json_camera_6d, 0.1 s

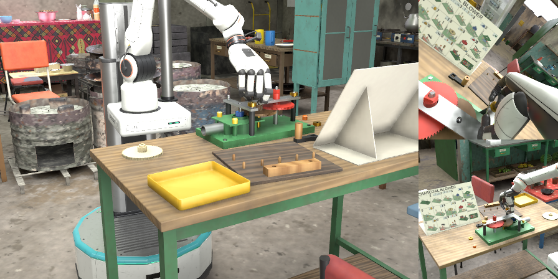R 147 -117 1531, -1 95 30, 49 26 -83, 22, tips 24 36 155, 24 97 157, 9 62 105, -14 57 93, -30 56 84. Base. Camera 440, -1 -96 -29
{"arm": {"position": [0.147, -0.117, 1.531], "rotation": [0.873, -0.141, 0.468, 0.488, 0.261, -0.833], "gripper": 0.022, "thumb": [0.024, 0.036, 0.155], "index": [0.024, 0.097, 0.157], "middle": [0.009, 0.062, 0.105], "ring": [-0.014, 0.057, 0.093], "little": [-0.030, 0.056, 0.084]}, "base": [0.000, 0.000, 0.000]}

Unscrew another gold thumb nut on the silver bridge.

{"arm": {"position": [0.150, -0.109, 1.513], "rotation": [0.872, -0.145, 0.468, 0.490, 0.265, -0.831], "gripper": 0.021, "thumb": [0.024, 0.037, 0.155], "index": [0.024, 0.095, 0.156], "middle": [0.009, 0.062, 0.105], "ring": [-0.014, 0.057, 0.093], "little": [-0.030, 0.056, 0.084]}, "base": [0.000, 0.000, 0.000]}
